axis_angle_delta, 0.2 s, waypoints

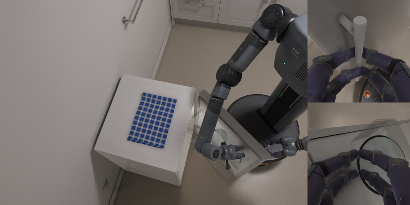R 423 142 239, -67 24 -70, 63 -32 -71, 0, tips 22 -8 175, 22 10 176, -22 8 175, -22 -10 175. L 270 196 209, 65 -40 -65, -53 -85 0, 0, tips 22 6 175, 22 -6 176, -22 -2 173, -22 9 177. Camera 854 271 1741, -9 -42 -90, -87 47 -13

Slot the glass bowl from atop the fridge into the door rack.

right position: 0.0 0.0 0.0; rotation: -1.00 -0.05 0.01 0.1; gripper: 0.3; thumb: 0.0 -0.2 0.0; index: 0.0 0.3 0.0; middle: 0.0 0.2 0.0; ring: 0.0 -0.3 0.0
left position: 0.0 0.1 0.0; rotation: -0.05 -0.97 0.25 0.2; thumb: 0.0 -2.7 -1.6; index: 0.0 3.8 -2.5; middle: 0.0 3.3 -2.1; ring: 0.0 -4.1 -2.6
